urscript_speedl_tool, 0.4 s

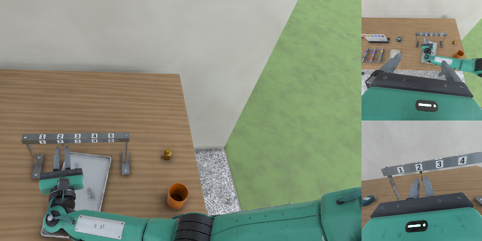R -232 781 476, -23 -9 97, 97 -1 23, 14. L -218 443 101, -12 63 77, 99 14 4, 110. Camera 902, 13 77 63, 99 -16 0

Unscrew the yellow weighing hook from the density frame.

speedl(in_tool([0.003, 0.041, 0.000, 1.36, 0.02, 0.14]), a=5) # right
rq_move(223) # right
speedl(in_tool([0.001, 0.001, 0.000, 0.00, 0.00, 0.00]), a=5) # left
rq_move(0) # left
